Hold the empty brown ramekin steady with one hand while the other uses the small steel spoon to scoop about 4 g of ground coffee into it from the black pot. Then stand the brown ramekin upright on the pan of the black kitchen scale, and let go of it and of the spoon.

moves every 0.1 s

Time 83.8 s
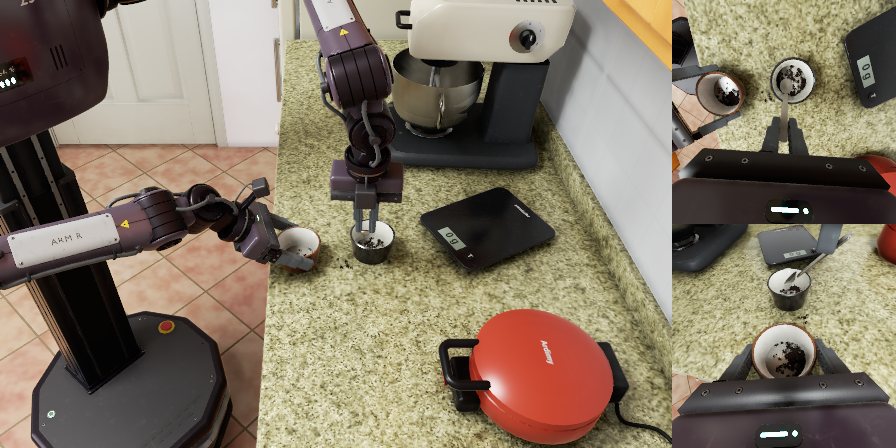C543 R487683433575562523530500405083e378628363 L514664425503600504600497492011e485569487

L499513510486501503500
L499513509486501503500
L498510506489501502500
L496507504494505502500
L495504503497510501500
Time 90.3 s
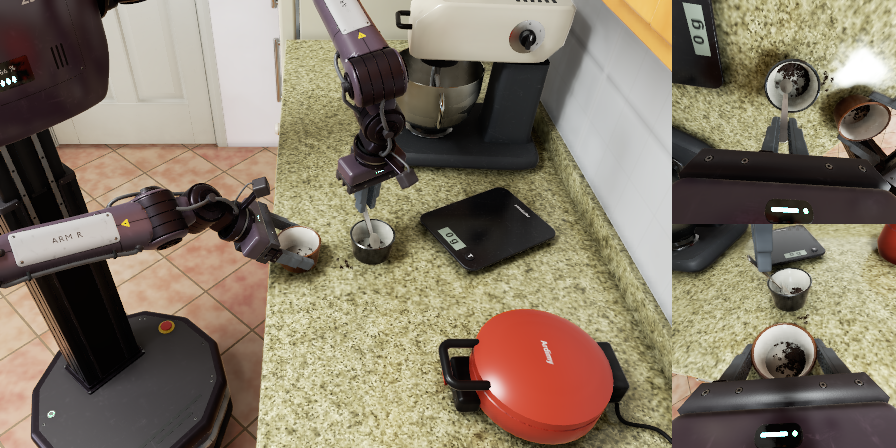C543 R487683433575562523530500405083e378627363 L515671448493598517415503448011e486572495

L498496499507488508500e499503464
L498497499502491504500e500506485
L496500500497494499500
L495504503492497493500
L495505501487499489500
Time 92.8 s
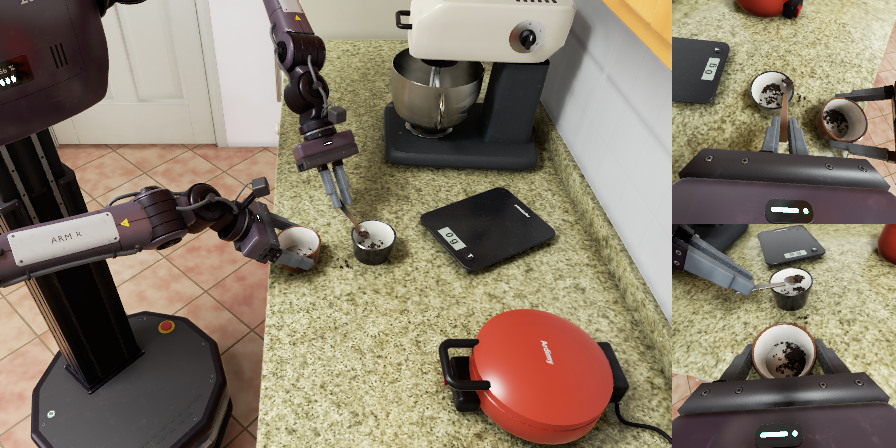C543 R487683433575562523530500405083e378627363 L504673450531574440411500455011e457583553

L484499503501518501500
L484498502501518500500
L484498502501519500500
L484498501501518500500
L485498499501518500500
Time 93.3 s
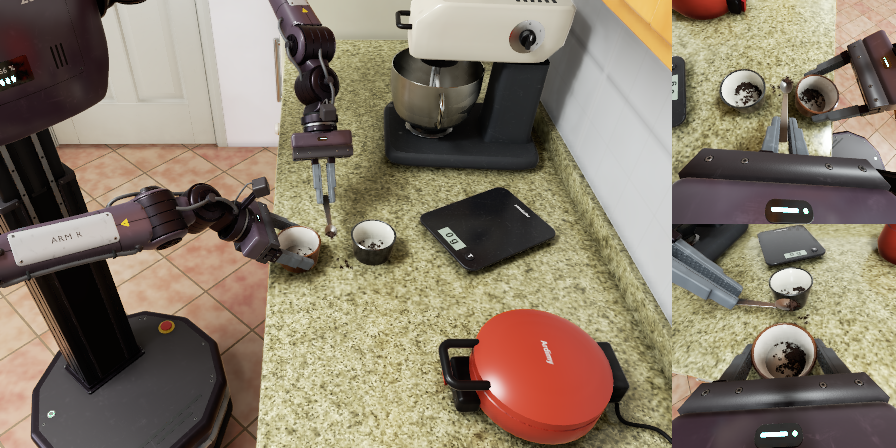C543 R487683433575562523530500405083e378627363 L496672451508575434401501489011e456583554

L485498498501518501500
L487497498503514502500
L488497497507509504500
L491495497511503506500
L493494497514498508500
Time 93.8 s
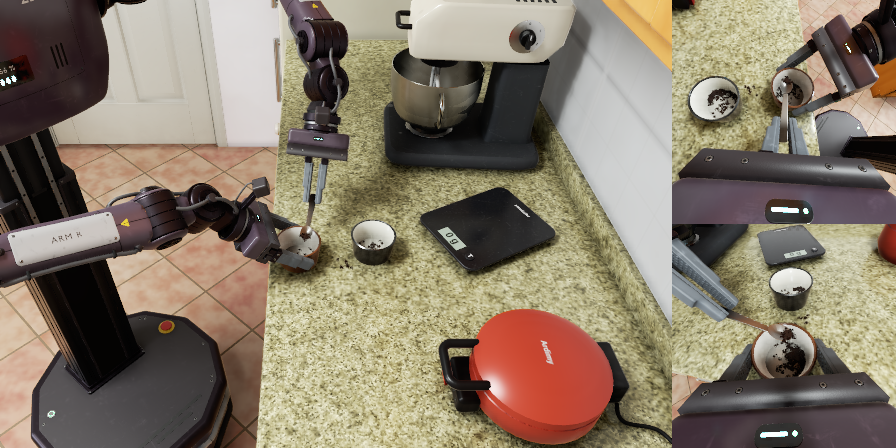C543 R487683433575562523530500405083e378627363 L490671450489581442401494511011e461582549

L494493497515495509500
L495493496516495509500
L495494495516495509500
L495495495516495509500
L495495495516496509500e524491464
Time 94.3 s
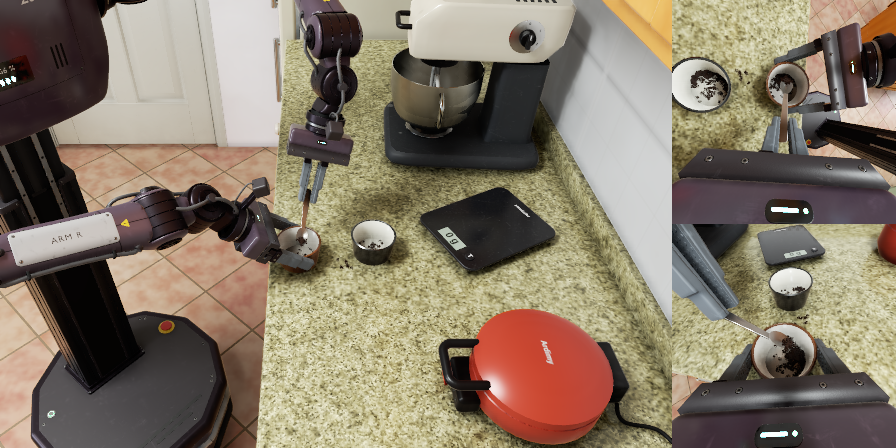C543 R487683433575562523530500405083e378627363 L487668448478592467403475496011e473581536

L496495494514496508500
L497495495511497506500
L496497497508498504500
hold
L498499500501500500500
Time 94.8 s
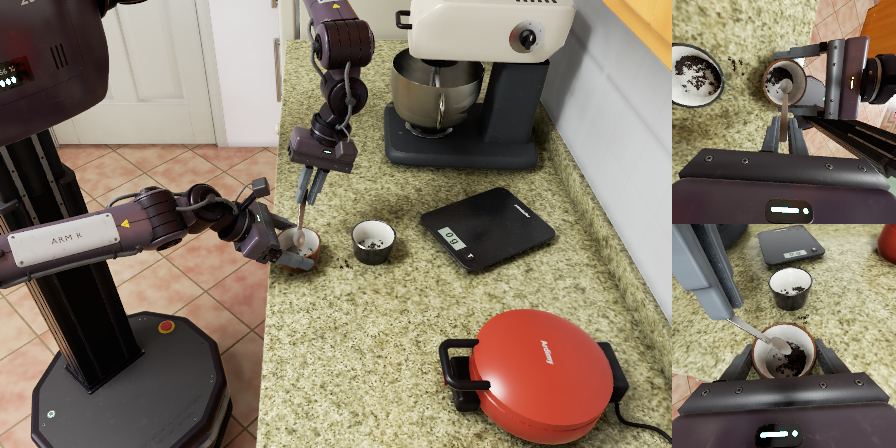C543 R487683433575562523530500405083e378627363 L486667446470594483407467486011e480578523

hold
hold
hold
L503494500500502498500
L508489501500506496500e502492495
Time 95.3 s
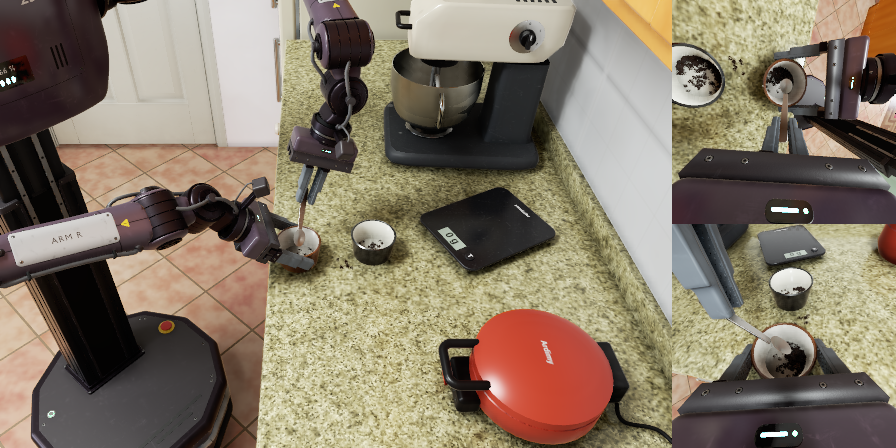C543 R487683433575562523530500405083e378627363 L487666446470594483406468488011e480577523

L515487502500510494500
L522489502500513492500
L527494501500515490500
L529497500500516489500
L529498500500516490500
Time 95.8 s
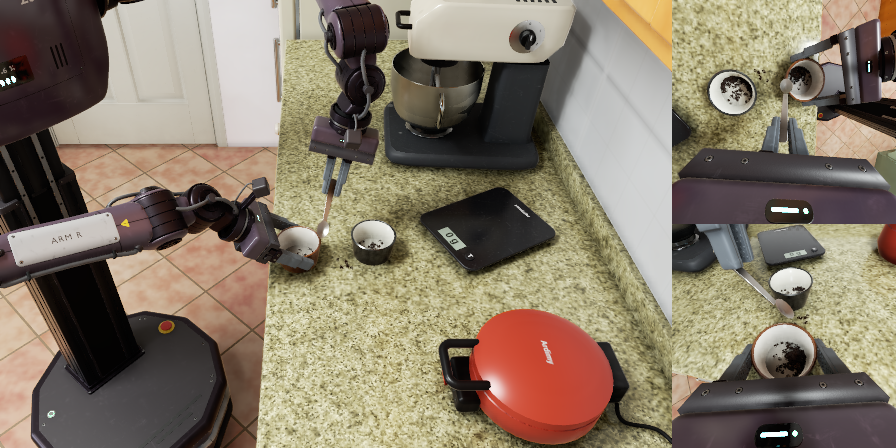C543 R487683433575562523530500405083e378627363 L500662447482598489402483512011e481573518

L528498500500515490500
L528498500500515489500
L528498499500515489500
L527498499500515490500
L525498500500516492500
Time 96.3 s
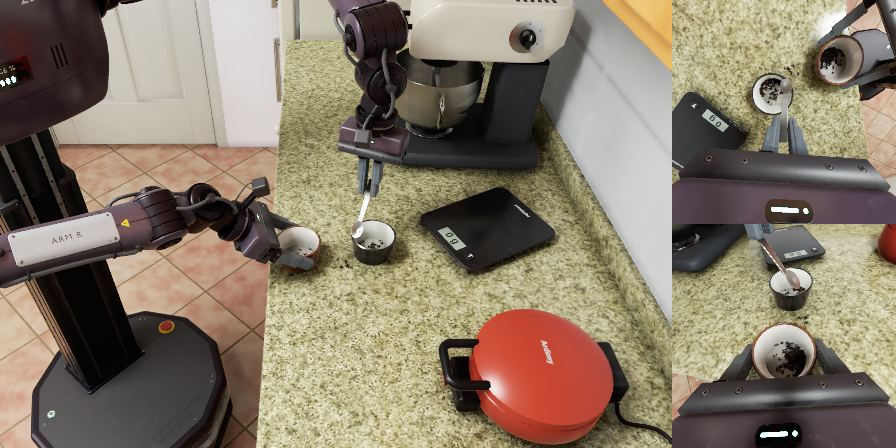C543 R487683433575562523530500405083e378627363 L517661446498600492409502541011e483571514

L519499501501516497500
L513500502502516502500e504494480
L508501503503516505500
L505501502503516506500
L502504501504514506500
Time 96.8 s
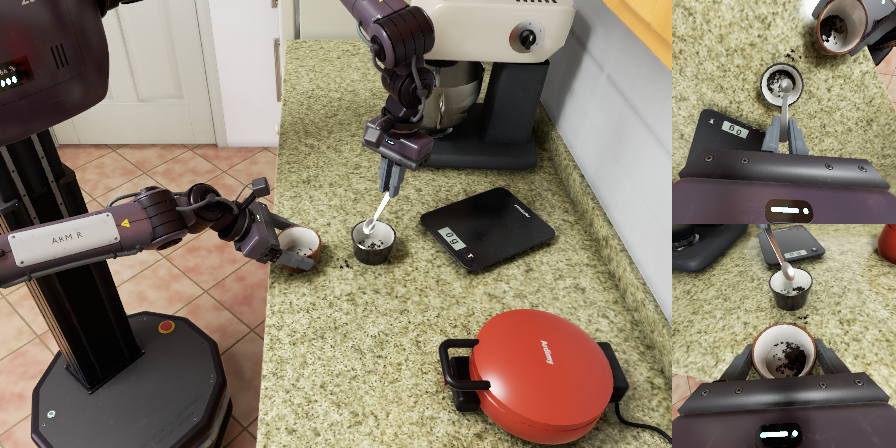C543 R487683433575562523530500405083e378627363 L525662447492600496426497567011e484569504

L500507501505510504500
L497512500506505500500
L494518499507500497500
L493517498507498495500
L493513498506497495500
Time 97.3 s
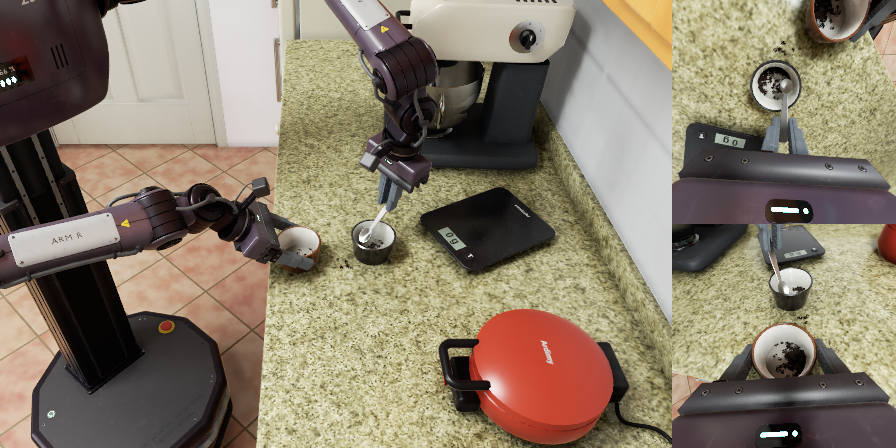C543 R487683433575562523530500405083e378627363 L524670447493599509431488572011e486571494

L494508499503493497500
L494504501502488499500
L494501502501485501500
L493500501500483502500
L493500502499482502500
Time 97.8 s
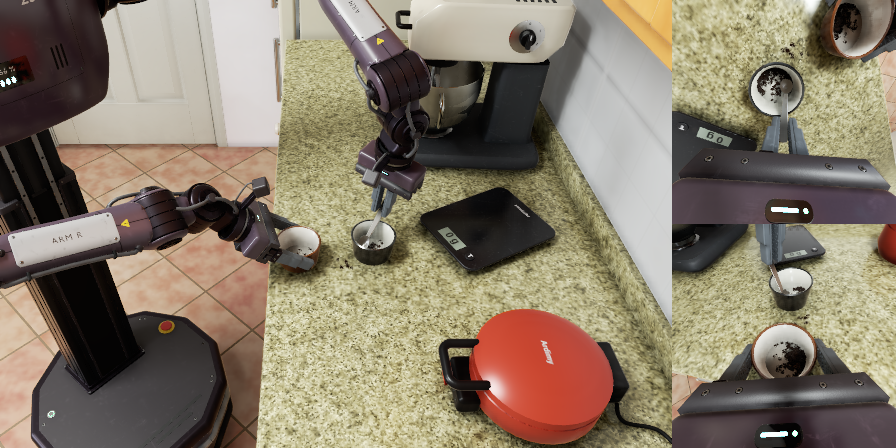C543 R487683433575562523530500405083e378627363 L522673447491599511417486553011e486574493

L493499502499481502500
L493499501500481502500
L493499500500481502500
L493500500499482502500
L493500500499482502500
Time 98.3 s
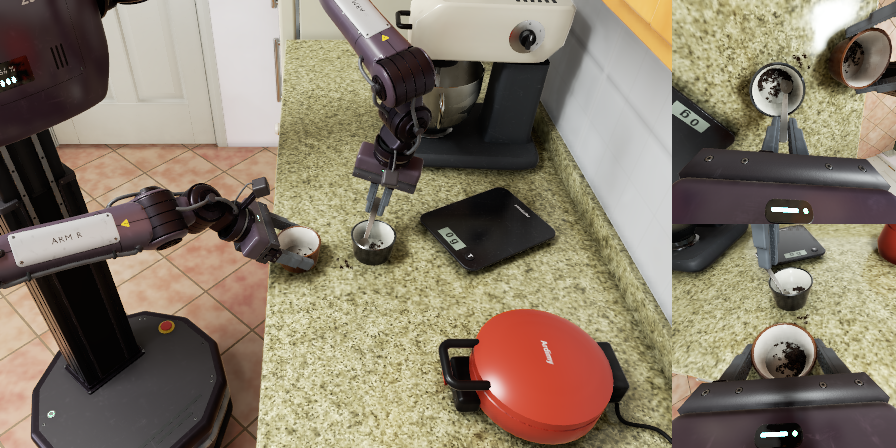C543 R487683433575562523530500405083e378627363 L519673447485599506404484524011e486576497

L493499500499481502500
L493499500499481502500
L493500499498482502500
L493500499498482502500
L493499498498482502500
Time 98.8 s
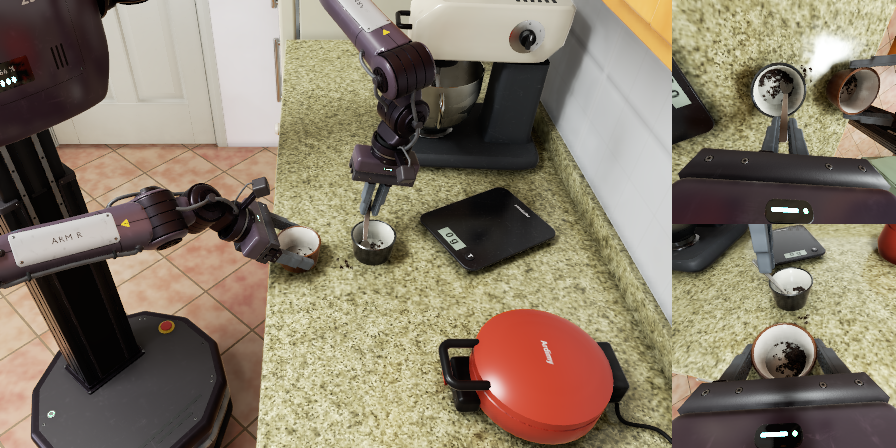C543 R487683433575562523530500405083e378627363 L516674447480598497403480489011e485579503

L493499498499482502500
L493499498499481501500
L493499497499482501500
L494499498499486500500
L496499498500491498500
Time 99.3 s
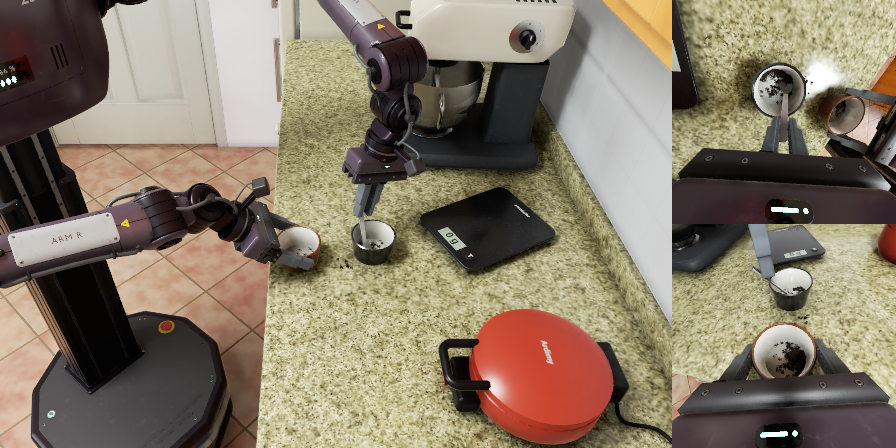C543 R487683433575562523530500405083e378627363 L513674446480597488414477455011e484581510

L498498500503500496500
L500497502505508495500
L501496502505510496500
L501497502504508497500
L500498502
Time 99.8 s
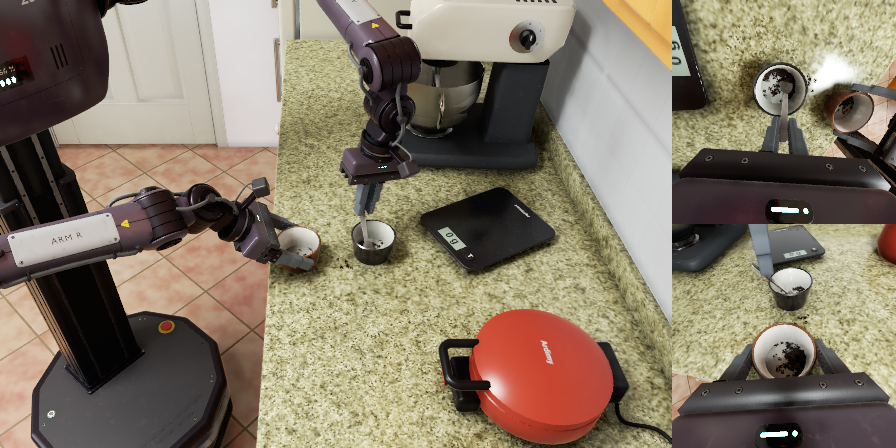C543 R487683433575562523530500405083e378627363 L514673446486599495409485461011e485580508

hold
hold
hold
hold
hold
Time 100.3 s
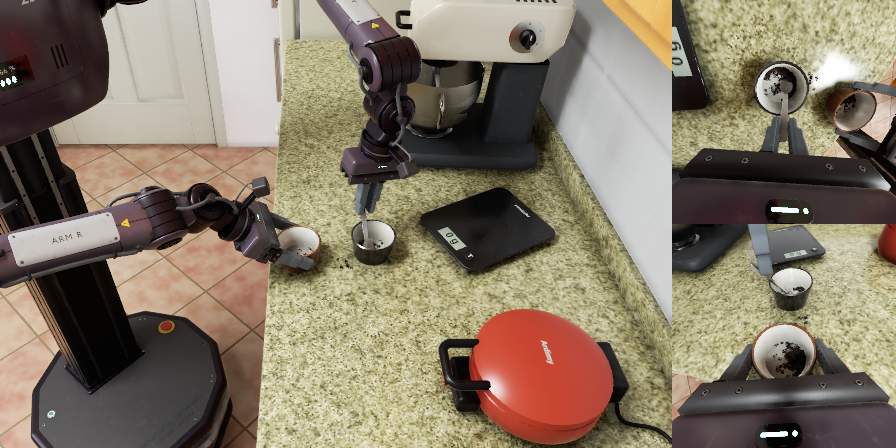C543 R487683433575562523530500405083e378627363 L514673447487599496408486463011e485580508

hold
hold
L497499500
hold
hold
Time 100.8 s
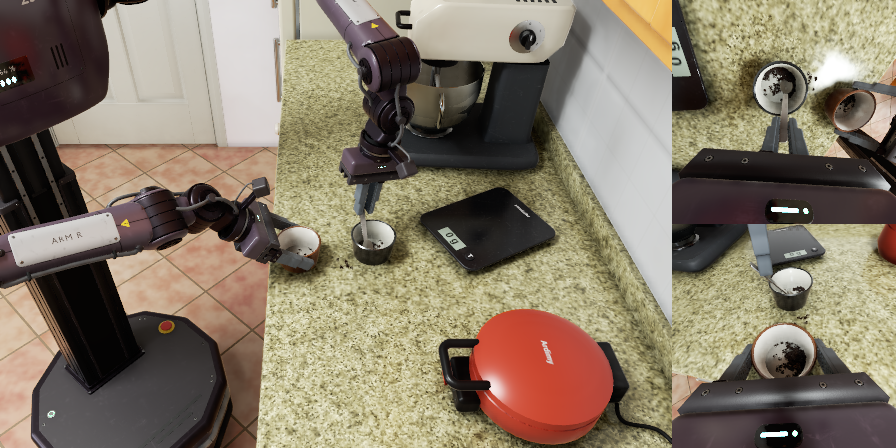C543 R487683433575562523530500405083e378627363 L514673447487599496408486463011e485580508

L499498500
hold
hold
hold
L498499500
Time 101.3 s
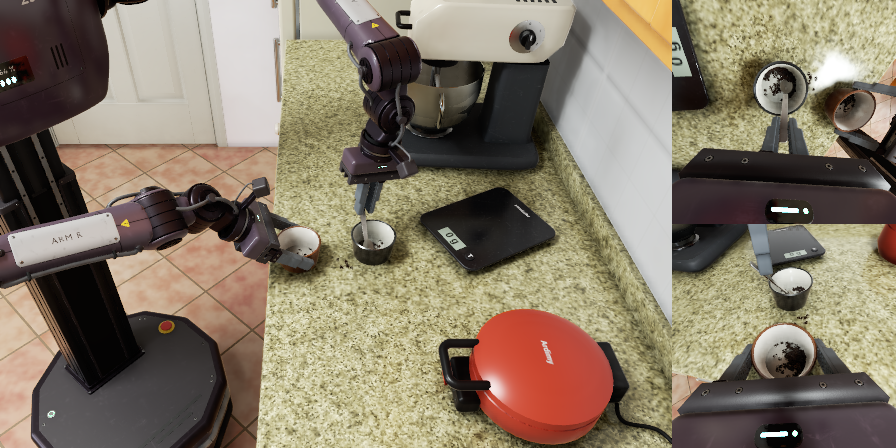C543 R487683433575562523530500405083e378627363 L514673447487599496408486463011e485580508

Le501498496
L499498500501502499500
L500497501503505499500e502492487
L500497502506508498500
L502495502508512496500
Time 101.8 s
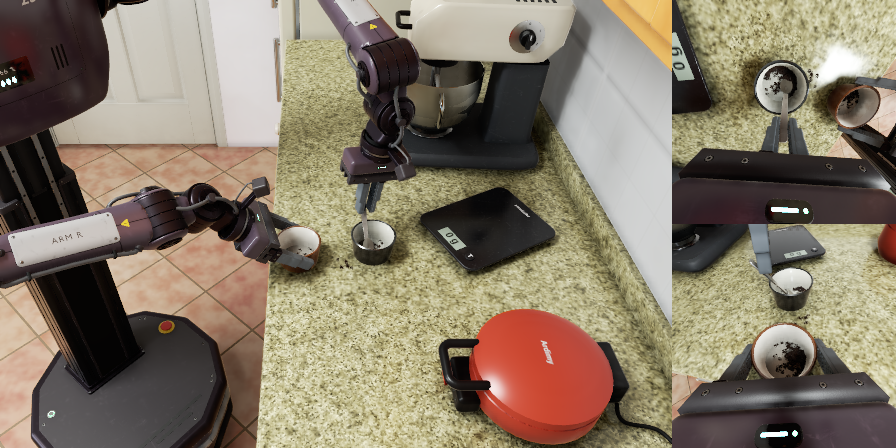C543 R487683433575562523530500405083e378628363 L515672447488599502406489469011e485577504

L502495502510514496500
L501496502511514497500
L501497501509513497500
L501497500506511497500
L501500501499507497500
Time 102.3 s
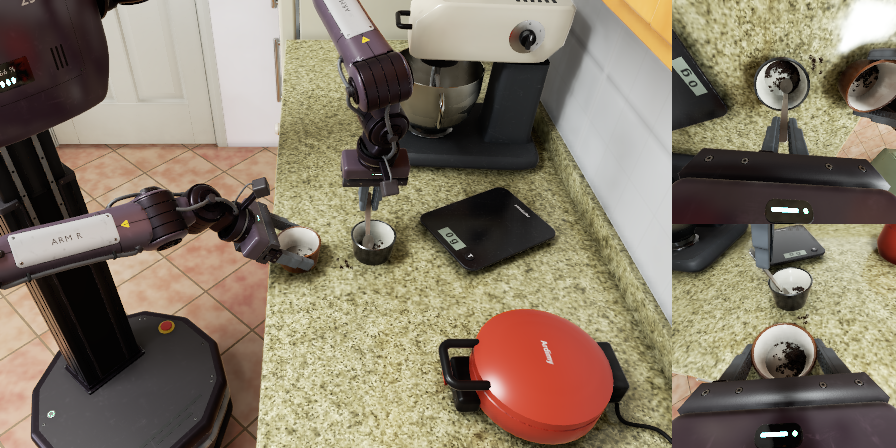C543 R487683433575562523530500405083e378628363 L516671447496598519400498491011e486574494

L501503502491504498500
L501505502485502499500
L501507499484500499500
L501506496486500499500
L501504494489500499500
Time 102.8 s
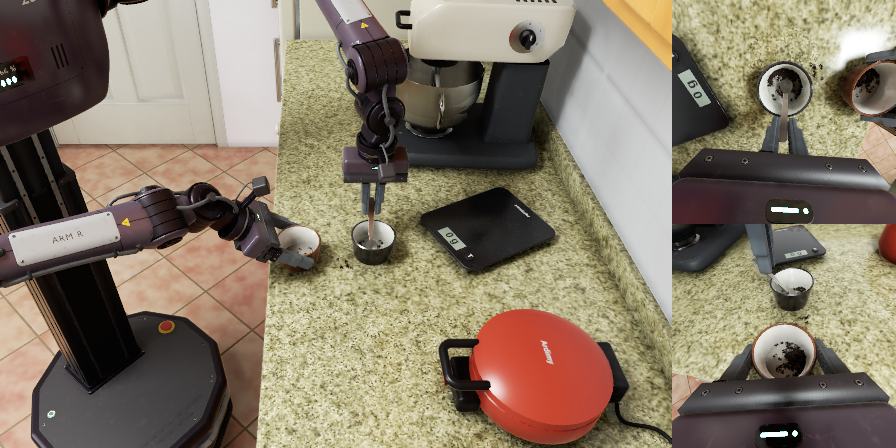C543 R487683433575562523530500405083e378628363 L518674447500600497400500496011e484576510

L500502495492500500500
L499501497493500500500
L499501501491500499500
L498501505487500499500
L498499506484500499500
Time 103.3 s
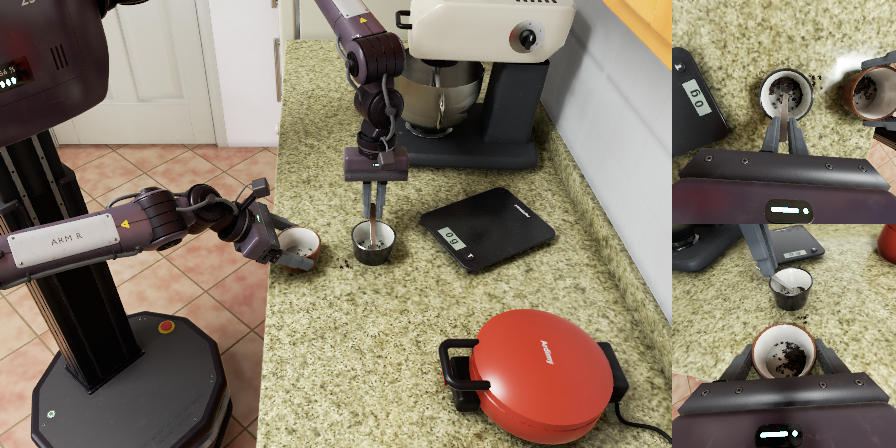C543 R487683433575562523530500405083e378628363 L518675447501598479400500496011e481579521

L498498506482500499500
L498498504482500500500
L498499503482500499500
L499499502482500499500
L498498503482500499500
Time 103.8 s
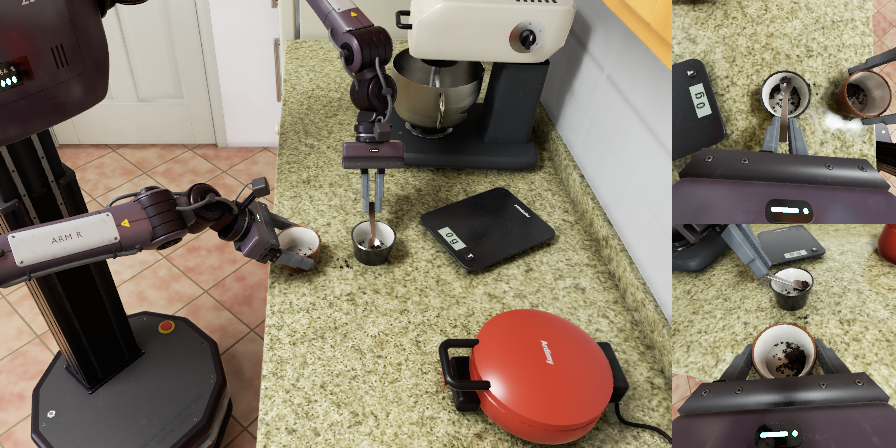C543 R487683433575562523530500405083e378628363 L518675449502585447400500496011e472583538

L495495504485500499500
L490493504489501500500
L481493503494504500500
L472495501499506500500
L468497499501506500500
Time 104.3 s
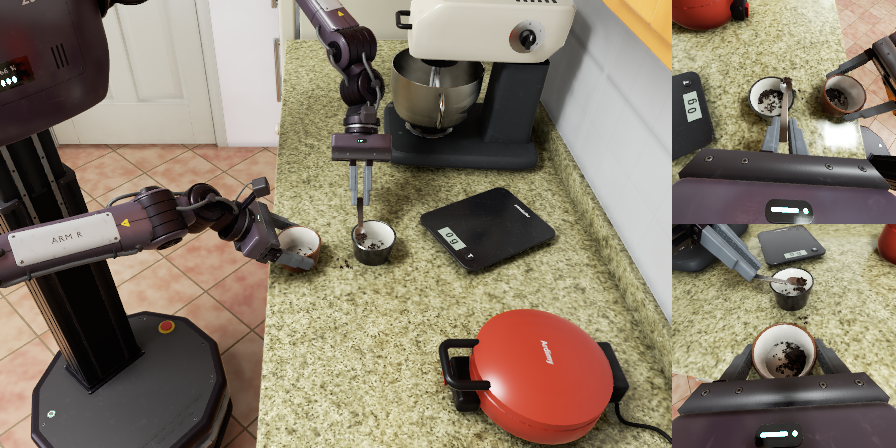C543 R487683433575562523530500405083e378628363 L511673451499575433400500501011e465583546

L466498499501507500500
L465498500501507500500
L465497500502506500500
L470497499504505502500
L477496498507502504500
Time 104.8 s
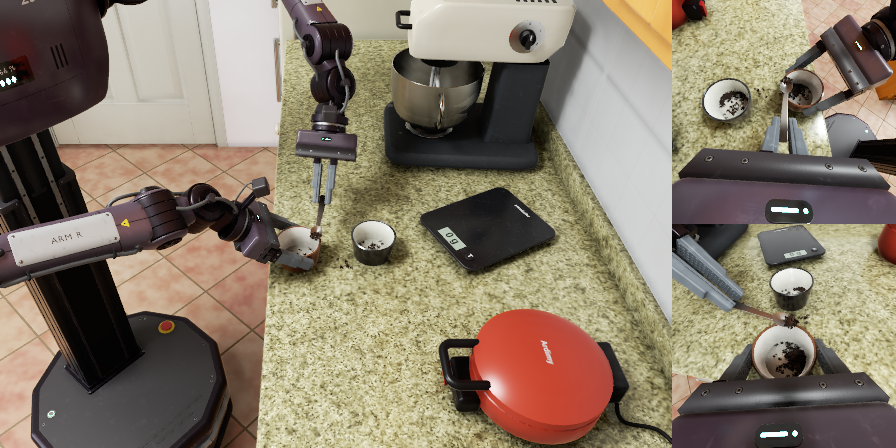C543 R487683433575562523530500405083e378628363 L494672451492577436401500512011e460583550

L485495497511499506500
L491494497514497508500
L494494497515496508500
L495494497516496508500
L495494496516496508500e524494471
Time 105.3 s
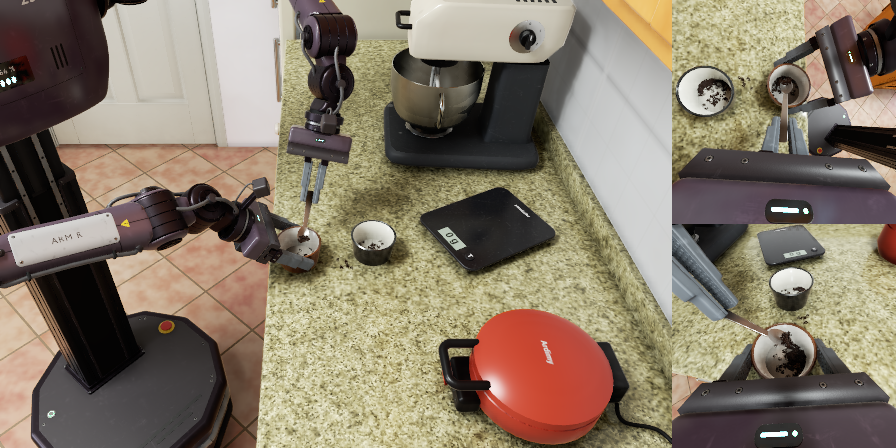C543 R487683433575562523530500405083e378628363 L488669449482589458402482505011e468582542

L495494495516495508500e525492468
L495494495515495508500
L495495494515496508500
L496496495512497507500
L497496496508497504500e510493477
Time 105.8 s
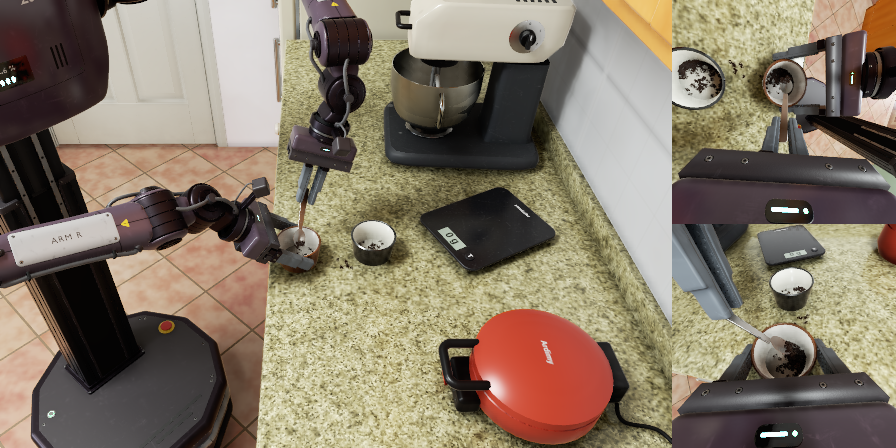C543 R487683433575562523530500405083e378627363 L487667446471594481406468490011e479579525

L498497499504498502500
hold
L498500501
hold
hold
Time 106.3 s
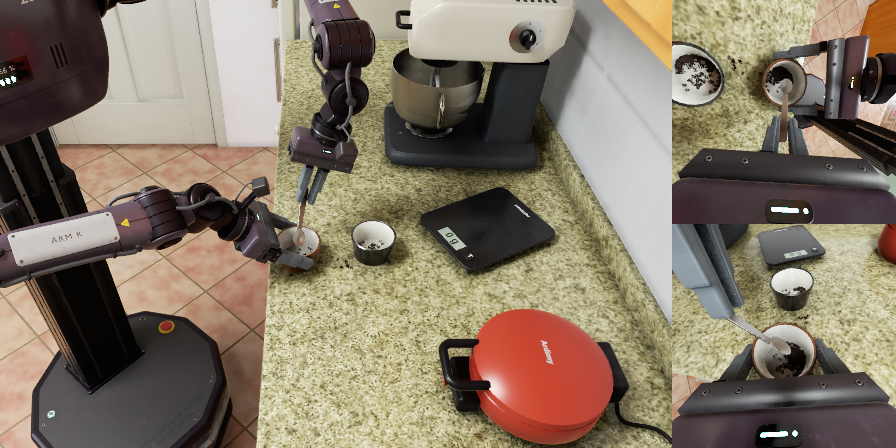C543 R487683433575562523530500405083e378627363 L487667446469594484406467487011e480577522

hold
hold
hold
hold
hold
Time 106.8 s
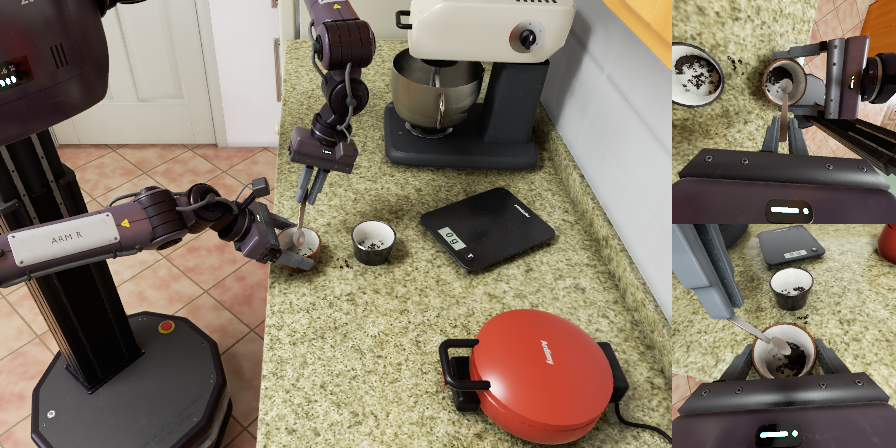C543 R487683433575562523530500405083e378627363 L487667446469594484406467487011e480577522

hold
L500494500501500497500
L504489501502499494500
L512487501503498490500
L521488501503497488500
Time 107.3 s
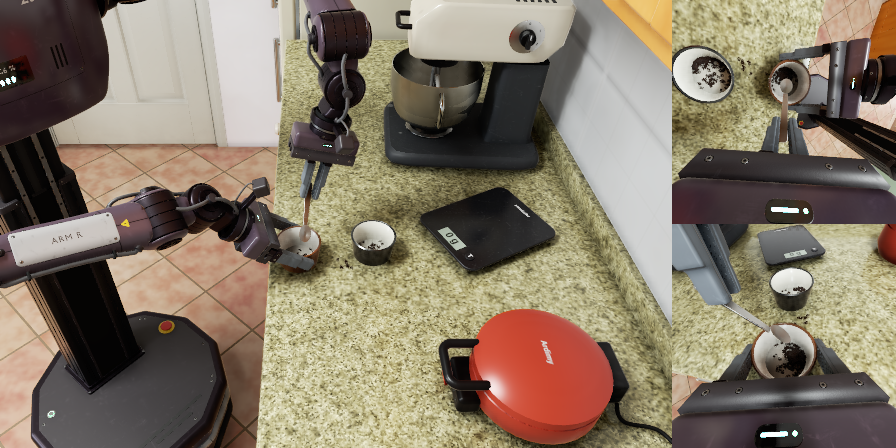C543 R487683433575562523530500405083e378627363 L489664446475596486405473486011e480576523

L528492501503497488500
L534497500503497489500
L536500500503497489500
L534500501503497489500
L528499502503495491500
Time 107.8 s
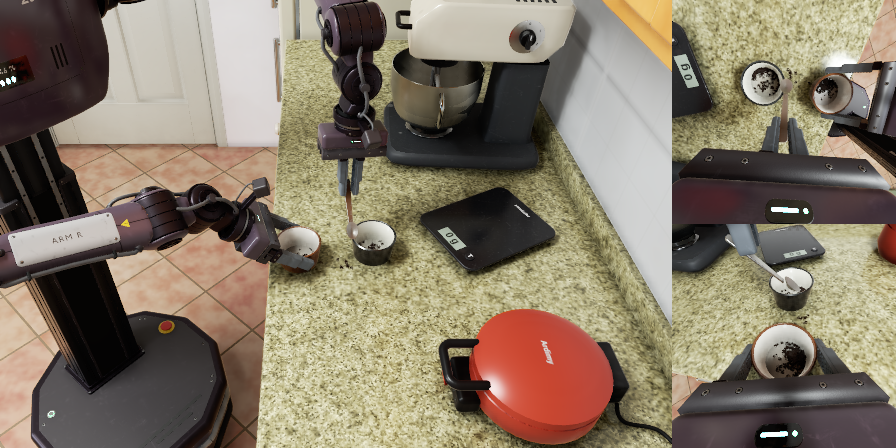C543 R487683433575562523530500405083e378627363 L508662447499600491402497479011e481574519

L520499502503493493500
L507499504503489497500
L496498505503485502500e502494492
L491498505503483504500e502491491
L491498504504484504500e503495489
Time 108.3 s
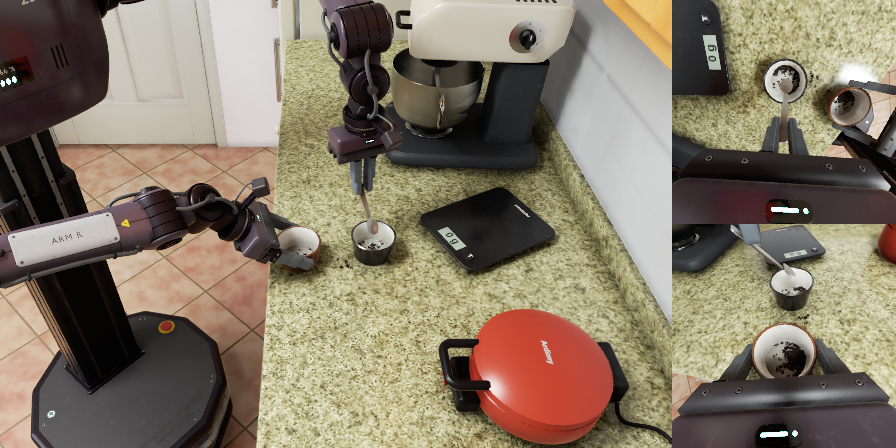C543 R487683433575562523530500405083e378627363 L513662448503600497409502460011e482572516

L493502502506487505500e505495480
L496507499509491507500e507491466
L501510495512496508500e508493450
L503512492513499509500e506498440
L502513493511500507500e503505447
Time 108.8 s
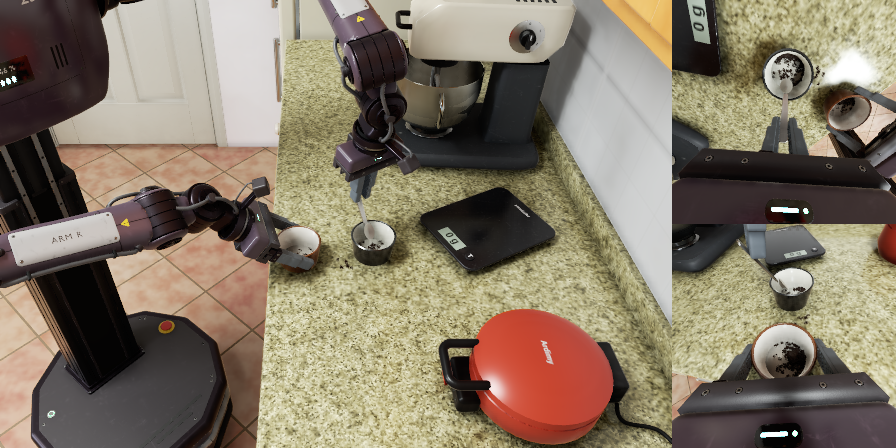C543 R487683433575562523530500405083e378627363 L512665448490599513417499444011e485569495

L502511495506500504500e500507464
L500509499499500499500
L498507502493500495500
L497506501488500492500
L498507499486500490500
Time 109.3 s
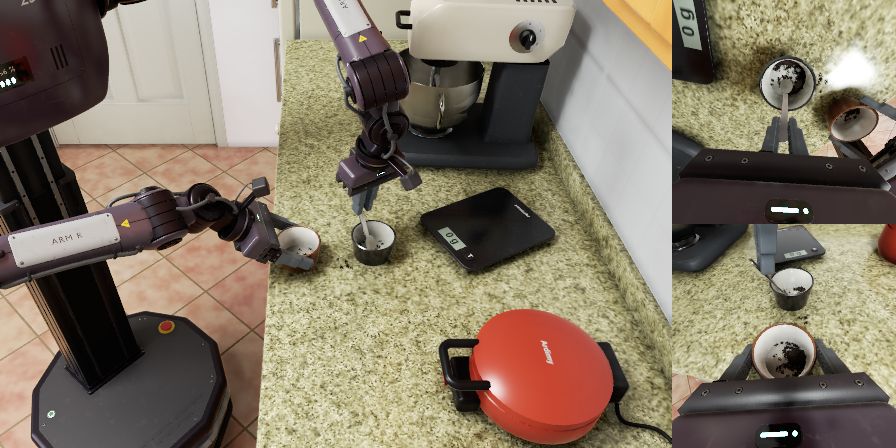C543 R487683433575562523530500405083e378627363 L513672446492599512417500444011e485571497

L500507496487500491500
L501506495489500492500
L501504495492500494500
L501501496495500496500
L499500499494500496500
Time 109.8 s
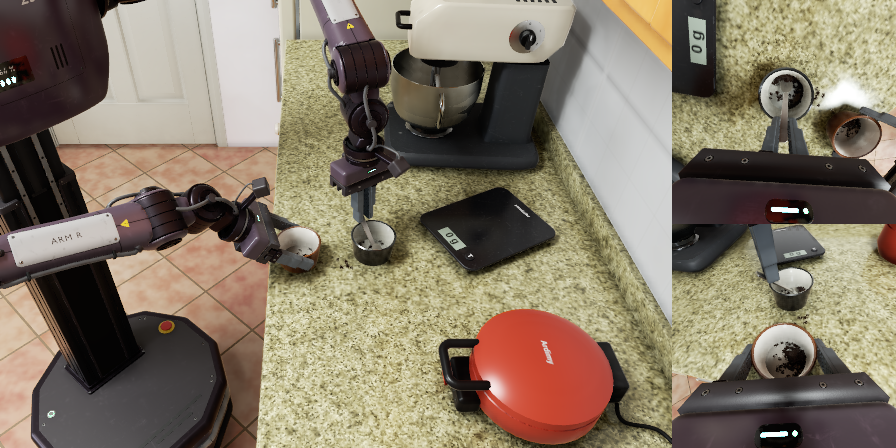C543 R487683433575562523530500405083e378627363 L514675444504600494417500444011e484573510

L497501502491500495500
L496500504488500492500
L495499505486500490500
L495498504485500490500
L496498503485500490500
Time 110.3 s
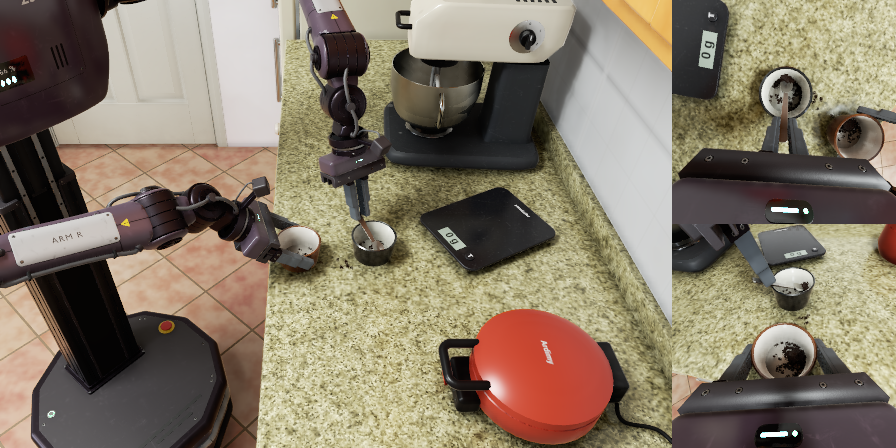C543 R487683433575562523530500405083e378627363 L513675446519594471417500444011e476578530

L496499502485500489500
L496500502485501490500
L496497503486501491500
L495493504488502492500
L490493505492507495500
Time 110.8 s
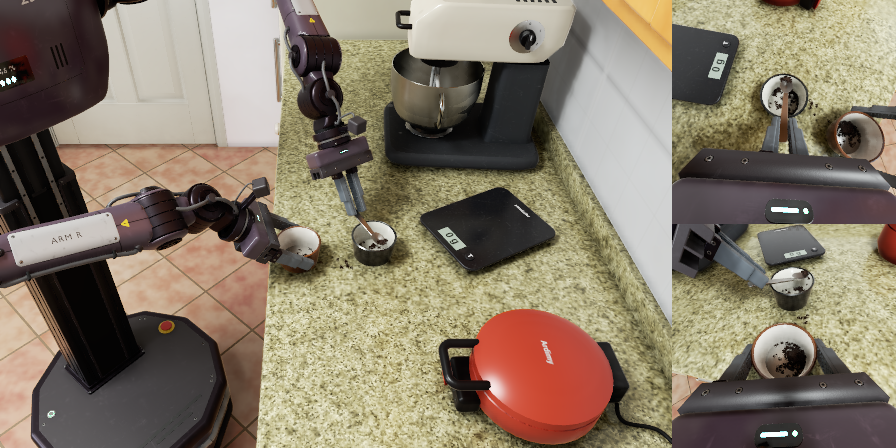C543 R487683433575562523530500405083e378627363 L511675447533580449417500445011e464583546

L485494505497512498500
L483496505500515499500
L482498504501518500500
L481499503501519501500
L482498502501518501500
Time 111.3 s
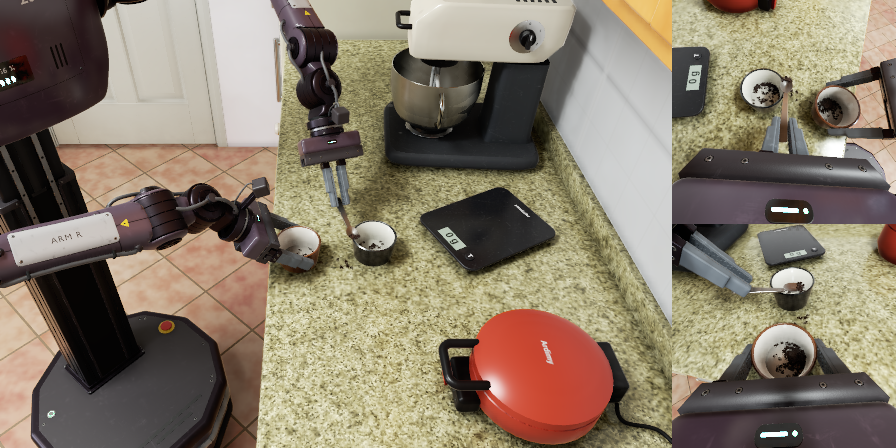C543 R487683433575562523530500405083e378627363 L503673450520576439405501469011e458583552

L482498502501518500500
L482498502501518500500
L482499500501518500500
L482499499501518501500
L485497498504514503500
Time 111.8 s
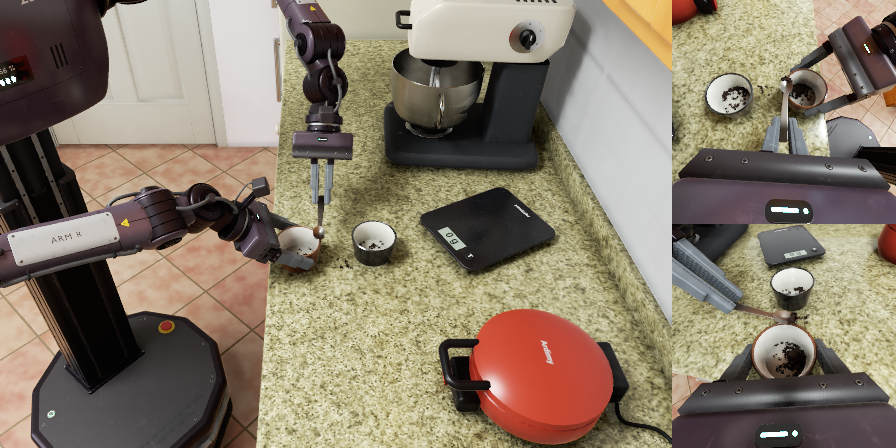C543 R487683433575562523530500405083e378627363 L493672451496578437400500507011e459583551

L487496498507508504500
L490495497511502506500
L492494497514498507500
L494493497516496508500
L494494497516495509500
